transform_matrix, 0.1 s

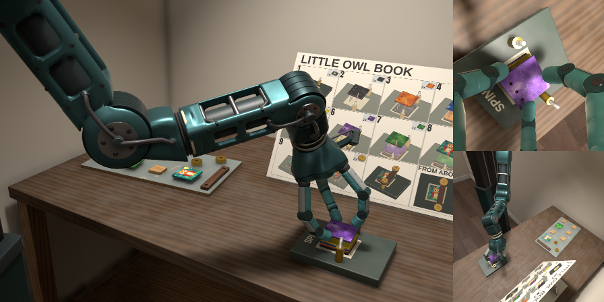R 251 -492 909, -16 -41 -90, -97 -10 22, 47, tips 0 -35 152, 23 13 150, -30 17 152. Base. Camera -461 -374 1330, 92 10 -39, 12 -99 2
matrix: 0.178 -0.971 -0.160 0.251 -0.906 -0.099 -0.411 -0.492 0.383 0.218 -0.898 0.909; gripper: 0.047; thumb: 0.000 -0.035 0.152; index: 0.023 0.013 0.150; middle: -0.030 0.017 0.152
base: 0.000 0.000 0.000

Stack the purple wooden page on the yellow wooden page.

matrix: 0.178 -0.971 -0.159 0.251 -0.906 -0.099 -0.412 -0.492 0.384 0.218 -0.897 0.904; gripper: 0.032; thumb: 0.000 -0.028 0.151; middle: -0.024 0.012 0.149
